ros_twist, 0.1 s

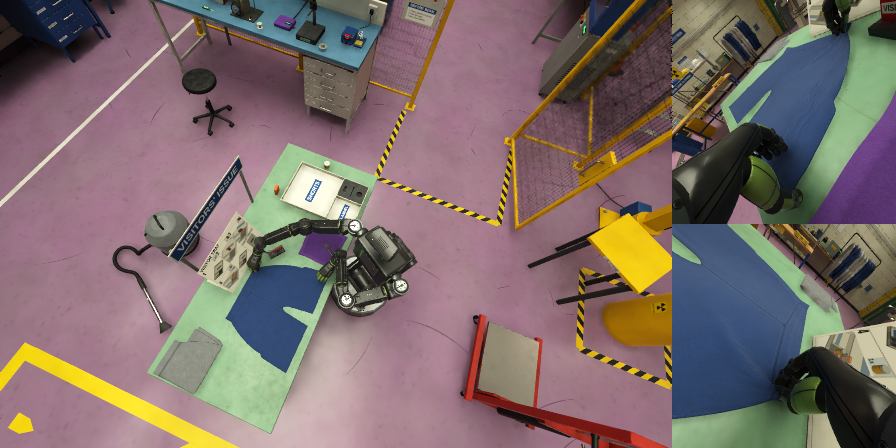R 662 -402 17, 1 0 -100, 87 49 1, 0, tips 16 49 122, 23 61 125, 4 62 123, -13 59 121, -27 60 110. L 326 -135 25, 9 2 -100, -98 -17 -9, 57, tips 15 -10 125, 21 -83 125, 4 -83 125, -12 -83 121, -27 -85 110. Base. Camera 632 232 1893, -28 -30 -91, -83 56 7

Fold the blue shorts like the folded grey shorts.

right_twist: {linear: {x: 0.000, y: 0.000, z: 0.000}, angular: {x: 0.00, y: 0.00, z: 0.00}}
right_gripper: {position: 0.000}
right_thumb: {thumb_x: 0.000, thumb_y: 0.000, thumb_z: 0.000}
right_index: {index_x: 0.000, index_y: 0.000, index_z: 0.000}
right_middle: {middle_x: 0.000, middle_y: 0.000, middle_z: 0.000}
right_ring: {ring_x: 0.000, ring_y: 0.000, ring_z: 0.000}
right_little: {little_x: 0.000, little_y: 0.000, little_z: 0.000}
left_twist: {linear: {x: -0.010, y: -0.006, z: -0.026}, angular: {x: 0.00, y: 0.00, z: 0.00}}
left_gripper: {position: 0.057}
left_thumb: {thumb_x: 0.000, thumb_y: 0.000, thumb_z: 0.000}
left_index: {index_x: 0.000, index_y: 0.000, index_z: 0.000}
left_middle: {middle_x: 0.000, middle_y: 0.000, middle_z: 0.000}
left_ring: {ring_x: 0.000, ring_y: 0.000, ring_z: 0.000}
left_little: {little_x: 0.000, little_y: 0.000, little_z: 0.000}
cmd_vel: {linear: {x: 0.000, y: 0.000}, angular: {z: 0.00}}
